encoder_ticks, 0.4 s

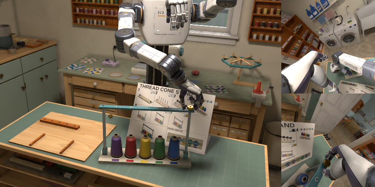R joints 75 11 -81 43 110 -67 -68, 666 -21 291, 0 0 -100, 1 100 0, 35, tips 15 22 124, 24 72 126, 6 72 125, -10 40 66, -21 39 59. L joints 111 2 -77 78 72 -98 73, 557 -97 635, 0 0 -100, -100 0 0, 96, tips 15 12 123, 21 -106 124, 4 -106 125, -13 -107 122, -28 -104 102. Torso joints 926. Base. Camera 1734 -419 840, -90 15 -40, 16 99 2
2907,2176,1132,2532,3297,1290,1278,35,15,22,124,24,72,126,6,72,125,-10,40,66,-21,39,59,3310,2070,1169,2933,2862,933,2876,96,15,12,123,21,-106,124,4,-106,125,-13,-107,122,-28,-104,102,926,0,0,2048

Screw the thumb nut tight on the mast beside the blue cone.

2907,2174,1133,2527,3297,1288,1275,35,15,21,124,24,72,126,6,71,126,-10,40,66,-21,39,59,3310,2070,1169,2933,2862,933,2876,96,15,12,123,21,-106,124,4,-106,125,-13,-107,122,-28,-104,102,926,0,0,2048
